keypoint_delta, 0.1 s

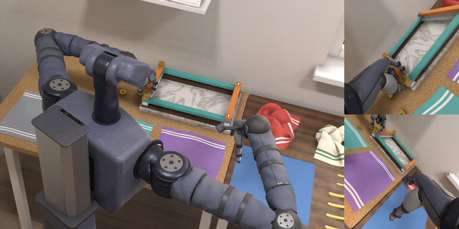R 309 1213 1144, 0 100 0, -4 0 100, 96, tips 15 -12 123, 21 106 124, 4 106 125, -13 107 122, -28 104 102. L 2 1275 1462, 0 100 0, -59 0 -81, 9, tips 1 -31 124, 29 -65 125, 6 -44 70, -10 -42 62, -22 -40 56. Base. Camera 2144, 5 69 72, 100 -8 0

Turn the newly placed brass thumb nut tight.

R500500500 L500500500496499493505499506t513505500i486496500m500500499r500500500l501500499
